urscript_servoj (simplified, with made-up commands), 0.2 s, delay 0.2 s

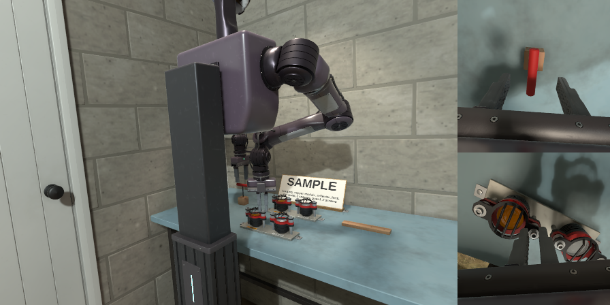R joints 63 5 -110 102 -74 -31 156, 239 33 88, 0 0 -100, 52 -85 0, 13. L joints 81 57 -109 94 -64 -7 37, 457 313 138, 0 0 -100, -100 -1 0, 65. Torso joints 883. Base. Camera -600 -560 439, 74 67 -11, 66 -75 -7
right: servoj([1.0914, 0.0852, -1.9156, 1.7807, -1.2951, -0.5468, 2.7254])
right: rq_move(224)
left: servoj([1.4159, 0.9923, -1.8972, 1.6394, -1.1153, -0.1171, 0.6403])
left: rq_move(105)
set_torso([0.883])
set_base([0.000, 0.000, 0.0000])

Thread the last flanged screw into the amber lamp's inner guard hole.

right: servoj([1.2176, 0.0221, -2.0376, 1.7990, -1.1889, -0.4508, 1.9428])
right: rq_move(209)
left: servoj([1.4139, 0.9911, -1.8980, 1.6373, -1.1124, -0.1178, 0.6394])
set_torso([0.884])
set_base([0.000, 0.000, 0.0002])
